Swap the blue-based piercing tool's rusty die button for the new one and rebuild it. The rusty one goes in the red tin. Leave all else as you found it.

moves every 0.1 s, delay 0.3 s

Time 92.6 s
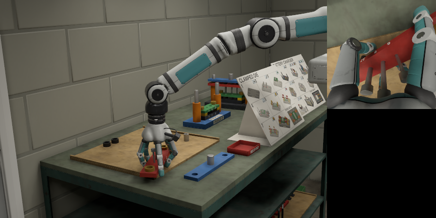C514 R485633587497600500402497520058t500466645i597464640m520533646r481532646l401464639e578525602

Rt500496500i505499495l493500494
Rt500506501i500499500l494499494
Rt500509501l496498496
Rl502499501
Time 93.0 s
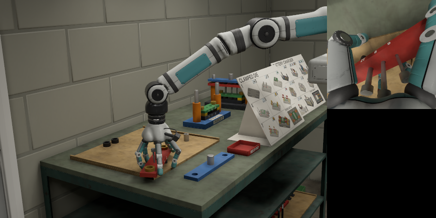C514 R485633587497600500402497520092t500441646i613465629m530541646r469541646l388465630e578525602

Rl504499504
Rt500506500i498500502m497495500r504496500l504500504
Rt500513497i495501504m493490498r508490498l504501503
Rt500518496i494502505m491487497r510486497l507502506
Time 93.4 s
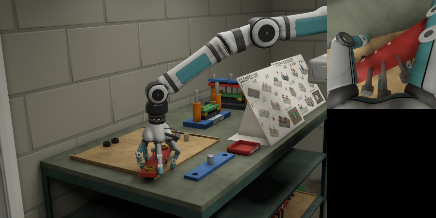C514 R485633587497600500402497520088t500447646i614464628m530541646r469541646l384464626e578524602

R502498500t500512497i494502505m494491498r507491498l508503507
R502497500t500507499i494502505m498497500r502498500l506502505
R502496500t500496501i505498496m506508502r493508502l492498493
Rt500492502i505498496m509511502r491511502l490497491
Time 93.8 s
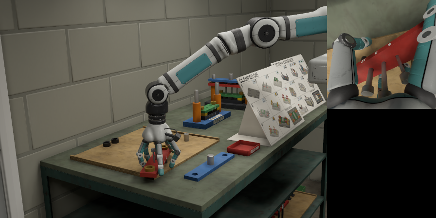C514 R486633587498600500402498520070t500454646i609465632m524534645r476534645l392465634e578525602

Rt500491501i507498494m509511501r490511501
Rt500497500i503499497m503504500r497504500l496498496
Rm500499500r500499500l496499496
R502495501m498498500r502498500
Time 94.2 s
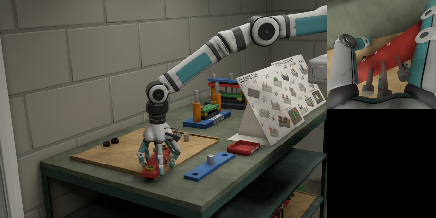C514 R486633587497600500402497520080t500452647i610464632m528539647r472539647l392465633e578523602

R502489501
R502482500r501499500l497499497
R502478500
R502478500
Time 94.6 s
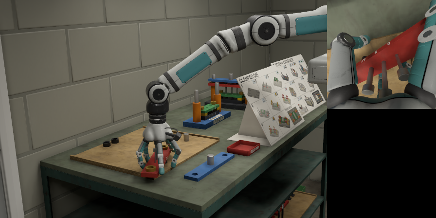C514 R486632587497600500402497520088t500448647i613463629m531542647r469542647l389464631e578522602

R502483500
R502489500
hold
R502498501
